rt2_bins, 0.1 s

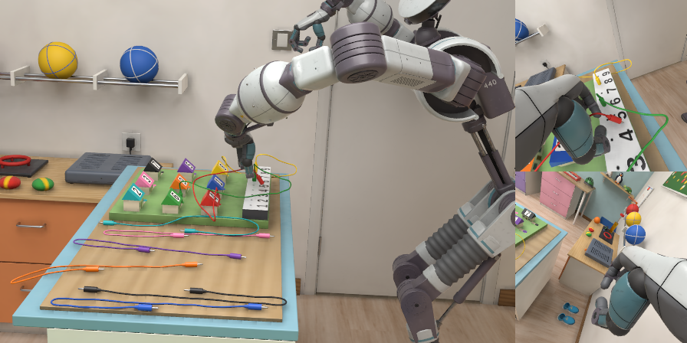R 523 -457 401, -1 0 -100, 100 0 -1, 8, tips 24 38 133, 27 78 136, 8 54 93. L 649 209 101, -19 -4 -98, -18 98 -1, 7, tips 24 -38 134, 26 -78 135, 9 -54 92. Base. Camera 457 2134 688, 8 -96 -28, -99 -10 5

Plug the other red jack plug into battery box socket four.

0 128 128 128 128 128 128 238 128 128 128 128 128 128 128 128 128 127 127 128 128 128 128 239 128 128 128 128 128 128 128 128 128 128 128 128
